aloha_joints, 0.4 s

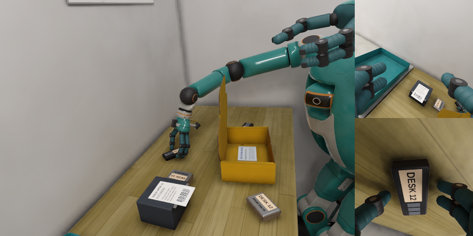R joints 90 36 -68 68 71 -65 -67, 660 -57 21, 33 19 -93, -48 88 1, 64, tips 0 -41 145, 12 40 146, -12 40 146. L joints 35 84 52 143 -105 100 -28, 379 363 455, 95 6 -29, 13 -97 20, 76, tips 0 47 145, 12 -46 146, -12 -46 146. Torso joints 445. Base. Camera 554 785 522, 9 -92 -39, -99 -4 -13
[0.617, 1.459, 0.910, 2.488, -1.826, 1.752, -0.482, 0.60, 0.000, 0.047, 0.145, 0.012, -0.046, 0.146, -0.012, -0.046, 0.146, 1.564, 0.627, -1.194, 1.180, 1.246, -1.127, -1.170, 0.50, 0.000, -0.041, 0.145, 0.012, 0.040, 0.146, -0.012, 0.040, 0.146, 0.445, 0.000, 0.000, 0.000]

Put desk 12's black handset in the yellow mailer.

[0.618, 1.459, 0.910, 2.488, -1.826, 1.752, -0.482, 0.60, 0.000, 0.047, 0.145, 0.012, -0.046, 0.146, -0.012, -0.046, 0.146, 1.563, 0.627, -1.192, 1.175, 1.254, -1.125, -1.192, 0.26, 0.000, -0.024, 0.146, 0.012, 0.024, 0.146, -0.012, 0.023, 0.147, 0.445, 0.000, 0.000, 0.000]
